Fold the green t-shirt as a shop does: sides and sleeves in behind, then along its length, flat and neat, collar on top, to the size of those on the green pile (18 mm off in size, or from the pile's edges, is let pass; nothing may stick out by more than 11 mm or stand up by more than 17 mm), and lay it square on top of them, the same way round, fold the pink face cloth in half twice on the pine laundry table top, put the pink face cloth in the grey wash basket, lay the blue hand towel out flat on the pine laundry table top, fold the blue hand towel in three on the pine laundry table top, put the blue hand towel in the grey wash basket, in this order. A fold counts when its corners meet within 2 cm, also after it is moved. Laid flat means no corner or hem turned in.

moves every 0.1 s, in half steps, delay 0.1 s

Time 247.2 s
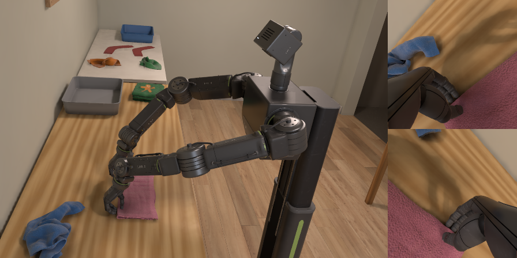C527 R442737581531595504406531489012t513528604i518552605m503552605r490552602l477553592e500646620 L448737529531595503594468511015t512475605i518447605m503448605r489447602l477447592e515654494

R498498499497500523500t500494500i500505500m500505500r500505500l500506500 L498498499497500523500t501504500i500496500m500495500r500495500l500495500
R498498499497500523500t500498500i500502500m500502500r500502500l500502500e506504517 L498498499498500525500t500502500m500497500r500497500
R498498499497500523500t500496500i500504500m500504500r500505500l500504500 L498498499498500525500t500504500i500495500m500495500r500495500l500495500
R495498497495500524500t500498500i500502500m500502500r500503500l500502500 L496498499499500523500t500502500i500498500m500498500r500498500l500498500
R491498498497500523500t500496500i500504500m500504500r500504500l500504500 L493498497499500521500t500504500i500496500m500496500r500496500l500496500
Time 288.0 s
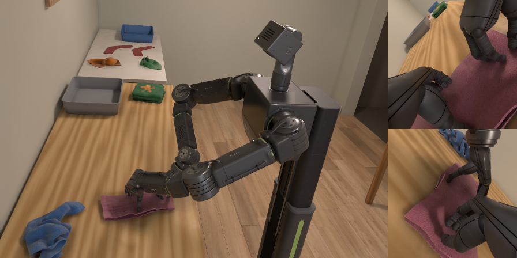C527 R492738554503600501404503471014t513526604i518551605m503555605r490547602l476549592e505655626 L465738542499600503529503404081t513506603i518411604m504410605r490410602l477413586e521661477

Rl500499500
Rt499500500r500499500
R502494500 L502494500
R502478500r500499500 L504478499
R502466500 L503466497
R500464502 L503462495t500501500
R499470504500498500500r500501500 L504468493500498500500t500501501i500501500m500502500r500501500l499500500
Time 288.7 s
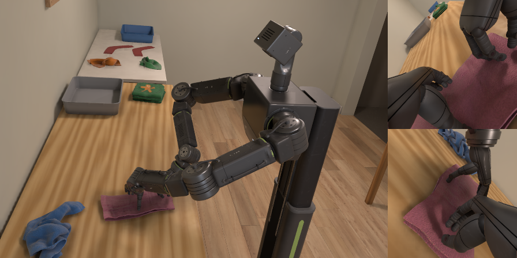C527 R492735554503600501404503471013t512526604i518550605m503552606r490546602l476548592e504653627 L465736542499600502529503404081t513506603i518411604m504410605r490410602l477413586e520659475

R497474507t500498500i500503500m500503499r500505500l500505500 L504474493500494500500t500502501i500501501l500499500e495474487
R496478509500496500500t500496500i500506500m500505499r500510500l500508500 L504478489500488498500t500500501i500503501m500503500r500503500l500501501
R494480516500496500500t500494500i500508500m500507500r500508499l500511500 L503480487500484498500
R491482523499494502500t500496500i500505500m500504500r500508500 L506482482498478499500t500496501i500505501m500505501r500504500l500503502
R488482528499492502500t500496500i500504500m500504500r500507500l501507500 L508482480498472499500t500493502i500504501m500502501r500504500
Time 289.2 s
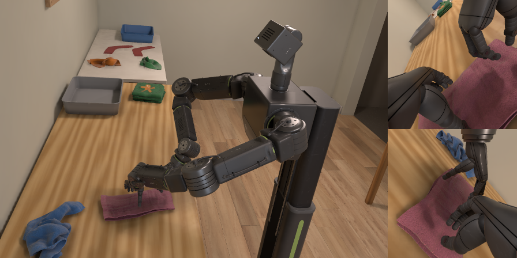C527 R491730556503600501405503469021t512522604i518556605m503556605r490554602l476555592e504649630 L465730540499600502535502406081t513508604i518414605m504413605r490413602l476414587e519653471

R485484530499490502500t500497500i500503500m500503500r500506500l501505500 L507482478498466500500t500498500i500502500m500502500r500501500
R481484531500490502500 L507484478498462499500t500497500i500504500m500504500r500505500l500504502
R480486527500488502500t500498500i500502500m500502500r500502500l500502500 L509484475498460499500e497456486
R479486524499488502500 L511486477500458498500t500497500i500504500m500505500e502478483
R477486516499488502500t501498500i500502500m500502500r500502500l500502500 L511486479500458498500t500497500i500504500m500505500r500505500l501504502
